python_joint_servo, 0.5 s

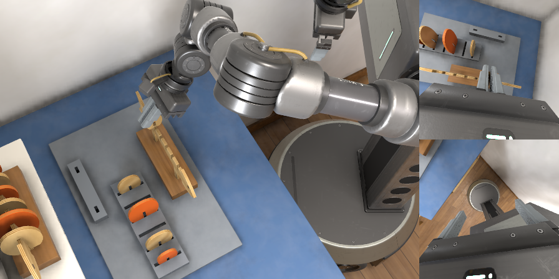R joints 153 -15 -93 101 -67 61 -146, 275 62 387, 1 -23 -97, -9 -97 23, 110. L joints 115 5 -124 98 -73 -10 29, 622 155 179, 50 28 -82, 49 -87 0, 6. Torso joints 721. Base. Camera 495 737 1277, -1 -44 -90, -100 0 1
right.servo_j([2.672, -0.253, -1.627, 1.767, -1.171, 1.062, -2.543])
right.gripper.move(0.110)
left.servo_j([2.008, 0.087, -2.164, 1.709, -1.275, -0.172, 0.505])
left.gripper.move(0.006)
torso.move(0.721)
base.move(0.000, 0.000, 0.000)

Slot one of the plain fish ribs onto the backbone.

right.servo_j([2.672, -0.251, -1.626, 1.769, -1.171, 1.062, -2.541])
left.servo_j([2.010, 0.065, -2.191, 1.708, -1.248, -0.169, 0.524])
left.gripper.move(0.000)
